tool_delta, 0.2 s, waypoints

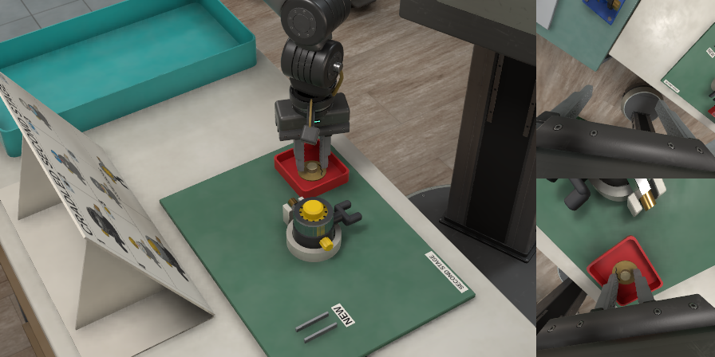R 40 986 1034, 0 100 0, -99 0 -15, 28. L 384 785 680, 0 100 0, -80 0 59, 110. Camera 1024, -2 70 71, 100 3 0

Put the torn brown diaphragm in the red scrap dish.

R499499467500500500540 L500500500500500500500
